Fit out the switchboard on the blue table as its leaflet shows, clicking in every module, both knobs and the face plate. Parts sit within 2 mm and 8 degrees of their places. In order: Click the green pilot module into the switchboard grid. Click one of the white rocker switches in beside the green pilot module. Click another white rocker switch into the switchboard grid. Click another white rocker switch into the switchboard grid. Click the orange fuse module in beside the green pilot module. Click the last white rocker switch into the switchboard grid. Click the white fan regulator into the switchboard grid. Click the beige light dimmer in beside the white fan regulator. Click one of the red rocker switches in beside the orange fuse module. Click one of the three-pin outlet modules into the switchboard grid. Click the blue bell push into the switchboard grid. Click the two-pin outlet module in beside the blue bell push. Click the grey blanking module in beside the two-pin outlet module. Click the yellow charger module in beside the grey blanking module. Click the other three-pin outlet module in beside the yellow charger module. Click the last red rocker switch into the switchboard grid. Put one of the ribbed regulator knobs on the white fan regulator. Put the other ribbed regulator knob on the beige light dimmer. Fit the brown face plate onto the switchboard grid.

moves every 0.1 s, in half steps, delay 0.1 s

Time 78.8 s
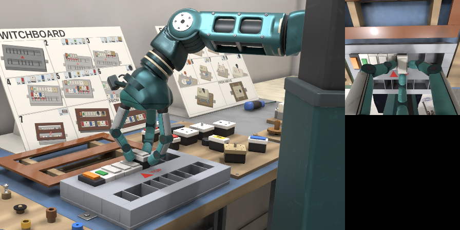C513 R488572466497600501594503533032t500475652i521512652m479512652e566504445

R500474500t500502500i498499500m502499500
R499474503500500496500t500504500i496498500m504498500
R495482504498500492500
R492490506t500504500i496498500m504498500
R491496504t500504500i496498500m504498500
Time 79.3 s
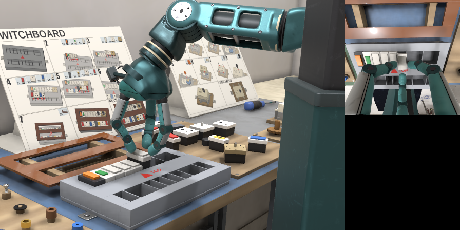C513 R488568466499600500594501533027t500478652i519511652m481511652e565504445

R494498505t500504500i496498500m504498500
R495500504t500504500i496498500m504498500
R497502504t500504500i496498500m504498500
R496504502t500504500i496498500m504498500
R496504502t500504500i496498500m504498500
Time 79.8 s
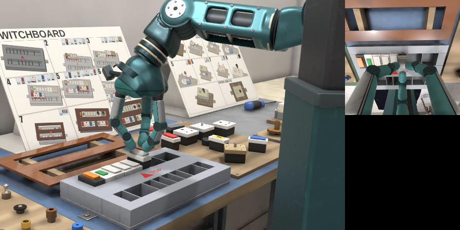C513 R486567467500600500594500533013t500485652i513507652m487507652e563504446

R498506501t500504500i496497500m504498500
R500510500t500504500i496497500m504498500
R500516500t500504500i495497500m504497500
R500520500t500504500i496497500m504497500
R500522500t500504500i496498500m504498500
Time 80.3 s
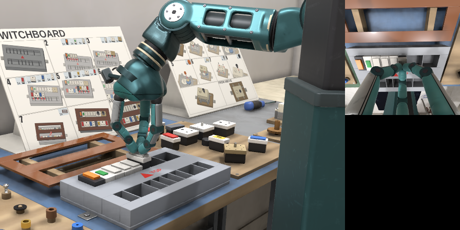C513 R486569468500600500594500533002t500490652i507504653m492505653e562504446

R500524500t500501500i498499499m502499499
R500532500t500504498i494496497m506497497
R500528500t500505498
Rt500513493i483490489m517490489
Rt500522486i472484478m528484478
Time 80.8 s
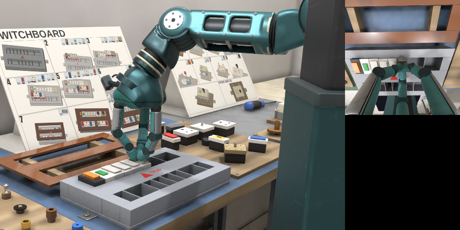C513 R486572468499600500595501533000t500492653i506504653m493504653e562504447

Rt500526482i467481471m532481472
R502518499t500524483i469482473m531482473
R502506499t500512491i481489484m519489484
R502490499t500488499i506504497m493504497
R504470505t500472501i525515501m475515501
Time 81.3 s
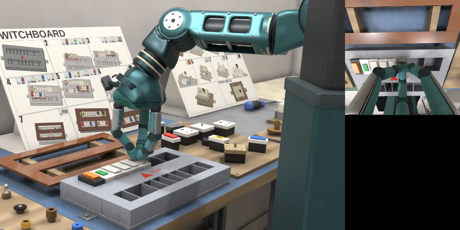C513 R486572468500600500594500533000t500493651i506503651m494503651e562505447

R508454516t500472502i527516502m473515502
R520466537500502500500t500480502
R529486559500504500500t500492500
R538500584500506500500
R544502601500506500500
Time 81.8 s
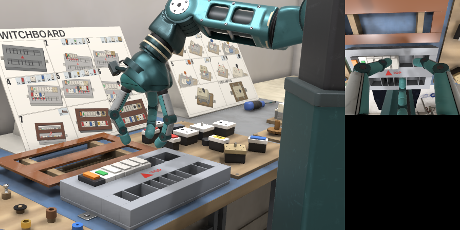C513 R490566477500600500595500531059t500462653i532519653m468519652e562505447

R550500609500506500500
R551500611501506497500
R551500611
R553500610502502499500
R553500610
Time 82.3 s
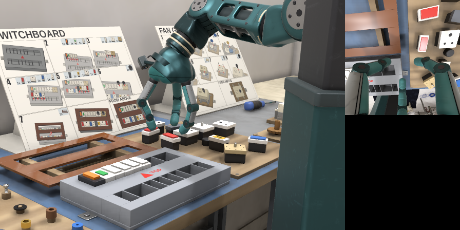C513 R502566502500600500596500527060t500462652i533519653m467519652e557504453

R551500611
R551500611501496497500
R550502609501494497500
R546516600501494497500
R541530585500494500500
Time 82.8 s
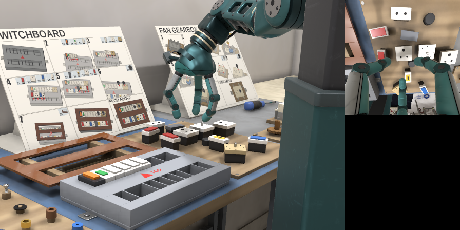C513 R516566533500600500596501529060t500462652i533519653m467519652e553498478

R529528561500494500500
R518518538502496499500
R508508516
hold
hold
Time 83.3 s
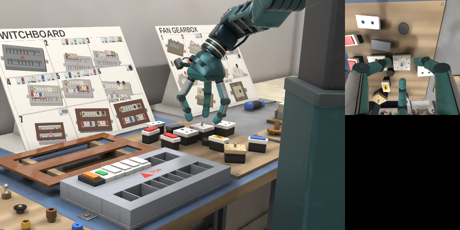C513 R522571545500600500595500532060t500462652i533519653m467519652e553493489

hold
hold
hold
R496510500500496500500
R493520499
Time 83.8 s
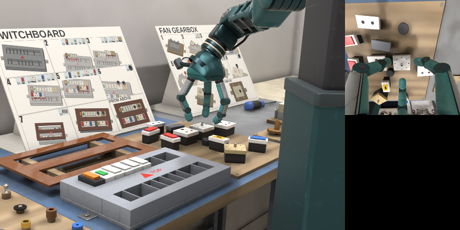C513 R522571544500600500595500532060t500462652i533519653m467519652e552493489

R496526500500496500500
R500526500t500502500i497499500m502499500
R501520502t500505500i496497500m504498500
R500512500
Rt500504500i496497500m504498500
